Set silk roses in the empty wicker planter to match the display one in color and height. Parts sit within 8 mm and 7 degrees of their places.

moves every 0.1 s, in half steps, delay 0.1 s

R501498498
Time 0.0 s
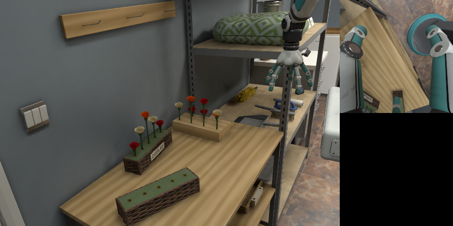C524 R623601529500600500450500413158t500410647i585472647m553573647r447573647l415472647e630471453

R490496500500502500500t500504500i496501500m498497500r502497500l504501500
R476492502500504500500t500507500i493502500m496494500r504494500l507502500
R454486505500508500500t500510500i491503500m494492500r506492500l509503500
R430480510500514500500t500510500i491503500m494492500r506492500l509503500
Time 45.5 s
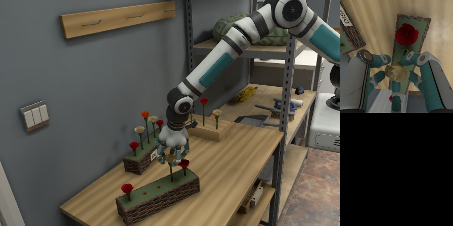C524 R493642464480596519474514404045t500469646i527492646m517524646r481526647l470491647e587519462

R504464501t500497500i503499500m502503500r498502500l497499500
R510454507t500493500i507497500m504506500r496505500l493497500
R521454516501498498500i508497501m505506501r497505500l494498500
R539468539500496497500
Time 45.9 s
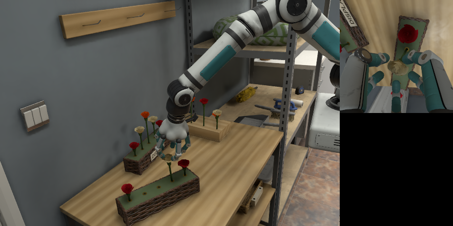C524 R495634465480596519474514404055t500464646i531490646m520528646r479529647l466489647e590516462

R555482561498494499500i504499501
R567494577498492496500m501501500
R572500584498490496500
R571504585498488496500
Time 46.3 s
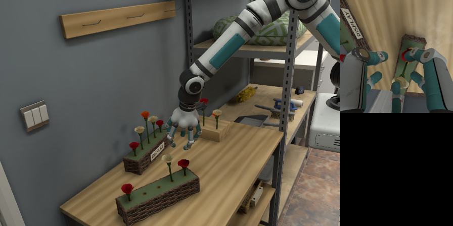C524 R507631479482597517480513403061t500462646i536488647m523531647r477531647l463488647e598508468

R571504585499488494500
R570504587499488494500
R569504589499488494500
R566504589499486494500
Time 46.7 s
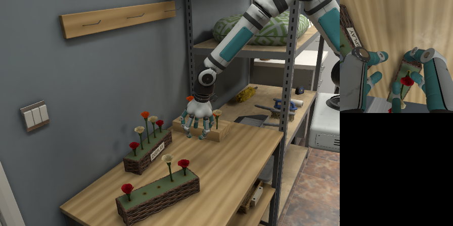C524 R522633498483598514489512401061t500462646i536488647m523531647r477531647l463488647e606502476

R562506591498486493500
R555506596499486494500
R552506598500486493500
R548504600500486493500
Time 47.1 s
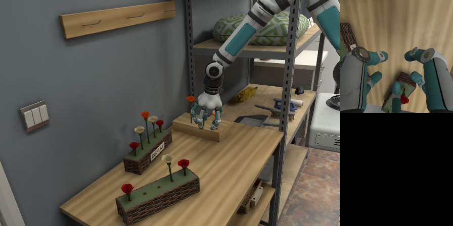C524 R535634518486598511501511401061t500462646i536488647m523531647r477531647l463488647e611500485

R544504602499488494500
R540504604499488494500
R537504605501488496500
R537506605501488496500
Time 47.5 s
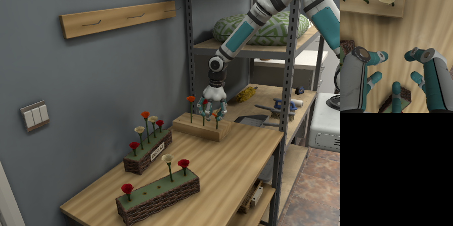C524 R544636541490599508511509401061t500462646i536488647m523531647r477531647l463488647e613502495

R538506603502488494500
R536504599501490496500
R531504588501492496500
R524502568
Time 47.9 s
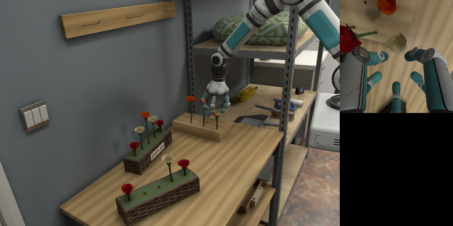C524 R552637566493599507520508402061t500462646i536488647m523531647r477531647l463488647e613508508

R517500545501498498500
R510500520
R504498505
R501498498
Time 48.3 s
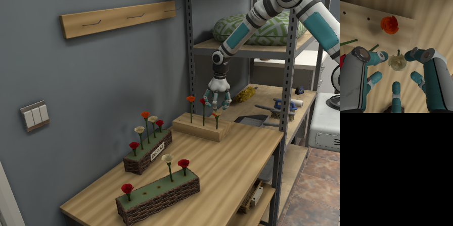C524 R555638572493600507521508403061t500462646i536488647m523531647r477531647l463488647e613510511

hold
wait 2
R501498498
R500498497
hold
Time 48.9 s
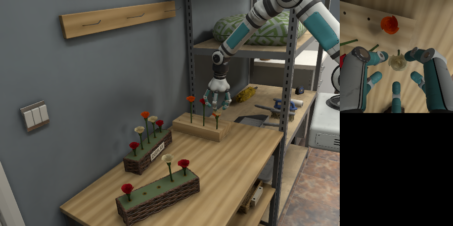C524 R554638572493600507521509403061t500462646i536488647m523531647r477531647l463488647e613510511

hold
hold
R504508501499500504500
R508518503500500507500
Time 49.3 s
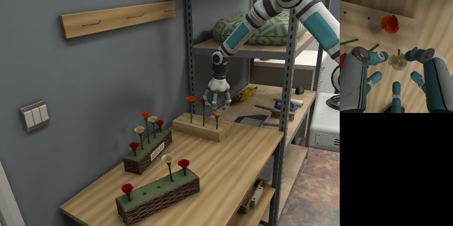C524 R554638572493599507521509403061t500462646i536488647m523531647r477531647l463488647e613510511

R508530503498500506500
R504536501499500504500t500501501i498501500m499498500r501498500l502501500
R503532500t500504501i494502500m497495500r503495500l506502500
R503522500t500508500i491503500m495493500r505493500l509503500
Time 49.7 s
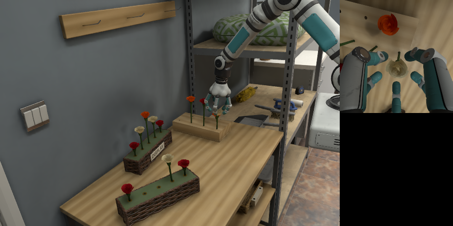C524 R555645572489599507521509403060t500462647i535489647m522530647r478530647l464488647e613512513

R503510500t500510500i490503500m493491500r506491500l510503500
Rt500506500i494502500m496495500r504495500l506502500
Rt500505500i495502500m496495500r504495500l501500500
Rt500503499i496501498m497496498r503497498l505502498
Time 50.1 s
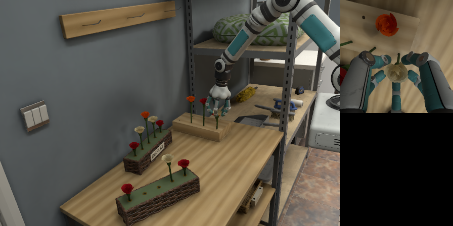C524 R555647572489599507521509403042t500471647i527492648m517523648r483524648l471491648e612513515

Rt500506497i491503496m494492496r505493496l511503495
R501496498
R503484500m495493496r505493496l510503496
R503466500
R504446501
R504432498r504494497l509503497
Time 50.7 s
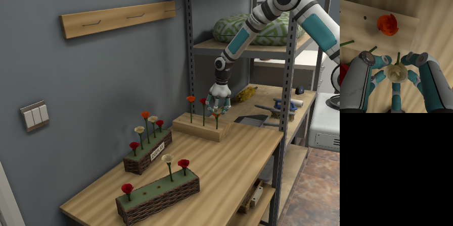C524 R555642572489599507521509403040t500472646i526492647m516522647r483523646l472491647e614510512

R502426491
R496432482
R478448459
R461464436
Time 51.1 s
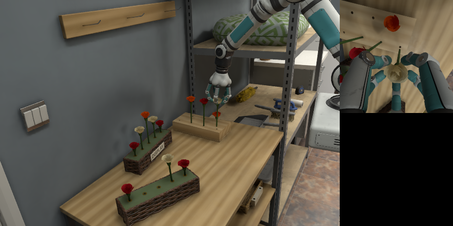C524 R555629570489599507521509403040t500472646i526492647m516523647r483523646l472491647e618505507

R449478422
R443490415
R442496414
R443498415498500499500
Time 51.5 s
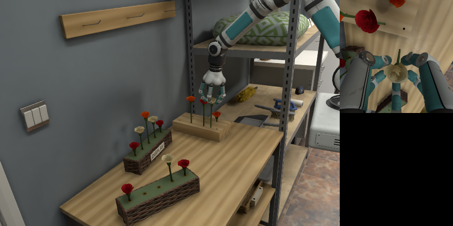C524 R544624554489599507521509403040t500472646i526492647m516523647r483523646l472491647e616502499

R443498415
R441498416
R441498416500498500500
R442498417
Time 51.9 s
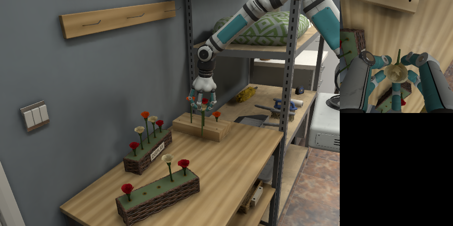C524 R530624535490599507521509403040t500472646i526492647m516523647r483523646l472491647e611503492

R443498415500500500500
R443498415
R442496417
R444498418498500499500
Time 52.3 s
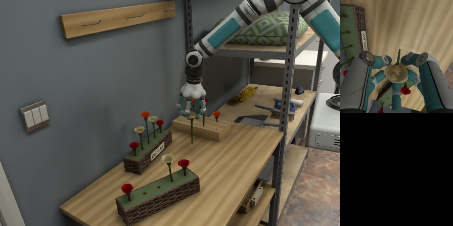C524 R517624516491599508521510403040t500472646i526492647m516523647r483523646l472491647e604505485

R444498418
R443498415
R442496417
R442496417500500500500
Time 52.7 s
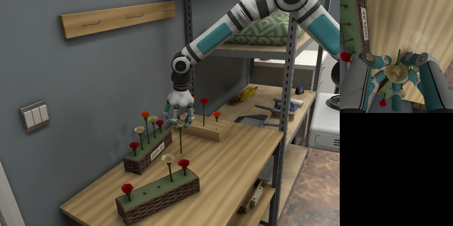C524 R503624498492599508521509403040t500472646i526492647m516523647r483523646l472491647e596510479

R442498417
R443498415
R445498417
R444496418
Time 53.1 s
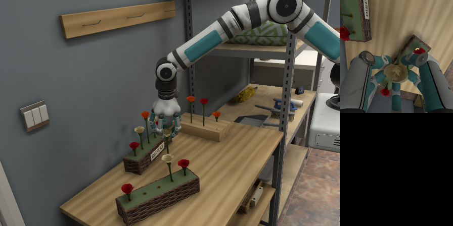C524 R490624479493599508521509403040t500472646i526492647m516523647r483523646l472491647e587518471

R442496417498500499500
R442498417r503493498l508504497
R446500422
R453498430
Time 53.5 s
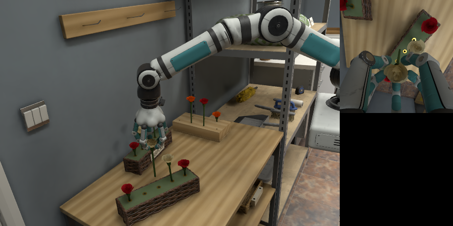C524 R476623460494600508521509403040t500472646i526492647m516523647r483523646l472491647e578531463

R467496448
R479496467
R491496486
hold
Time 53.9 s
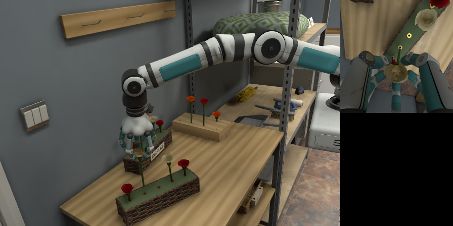C524 R468623448493599508521509403040t500472646i526492647m516523647r483523647l472491647e572544458

hold
hold
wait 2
R505496504
hold
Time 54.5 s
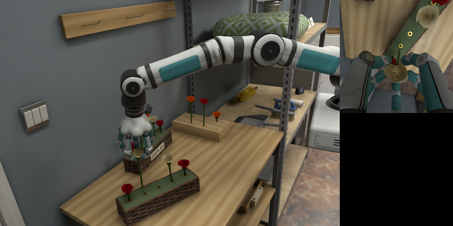C524 R467623447493599507521509403040t500472646i526492647m516523647r483523647l472491647e572545457

hold
hold
R506506502
R510514503
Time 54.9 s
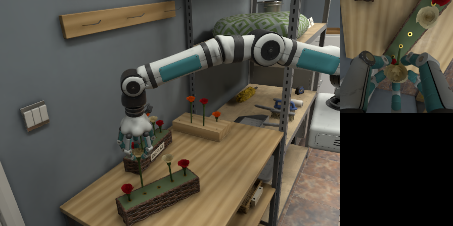C524 R467623448493599507521509403040t500472646i526492647m516523647r483523647l472491647e572544458

R510520503
R506526502
R503528502
R503526502
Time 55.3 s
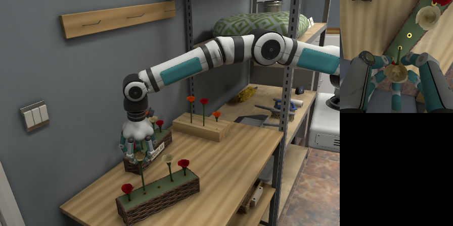C524 R468628448493599507521509403040t500472646i526492647m516523647r483523647l472491647e572544458

R504524501
R504526501r504493496l509503496
R502532501
R502534501498500499500
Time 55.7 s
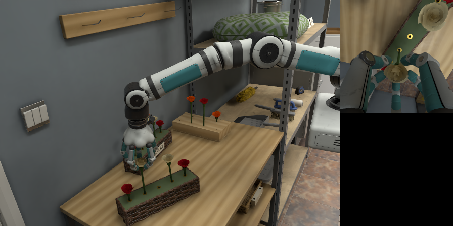C524 R468635448493599507521509403040t500472646i526492647m516523647r483523647l472491647e571547458

R503528502
R503518502
R504508501
hold
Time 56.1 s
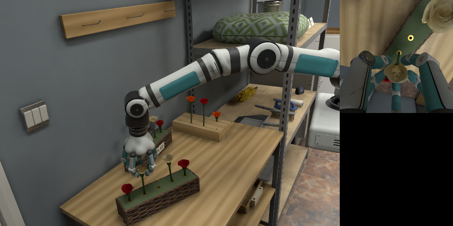C524 R468642448494600507521508403040t500472646i526492647m516523647r483523646l472491647e570551458

hold
hold
Rt500504499i494502498m497495498r503495498l506503498
R502498501t500501499i498501499m499498499r501498499l502501499
Rt500499500i501500500m500501500r500501500l499500500
